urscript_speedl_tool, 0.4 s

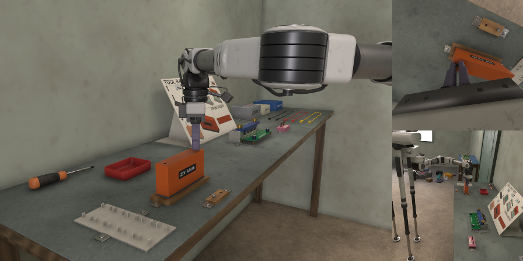R -2 216 793, 0 100 0, 0 0 -100, 7. Base. Camera 323, 0 22 98, 100 1 0

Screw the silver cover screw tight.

speedl(in_tool([0.000, 0.000, -0.002, 0.01, 0.01, 2.09]), a=5)
rq_move(215)
set_base([0.000, 0.000, 0.000])
